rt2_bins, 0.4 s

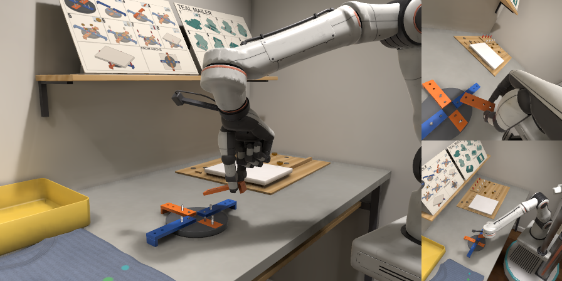R 356 403 114, 1 0 -100, 49 -87 0, 11, tips 21 43 176, 22 87 178, 10 64 90, -14 60 79, -31 60 72. Base. Camera -263 913 358, 81 -56 -18, -57 -82 0

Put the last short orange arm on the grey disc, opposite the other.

0 104 165 103 127 127 78 255 128 128 128 128 128 128 128 128 128 128 128 128 128 128 128 128 128 128
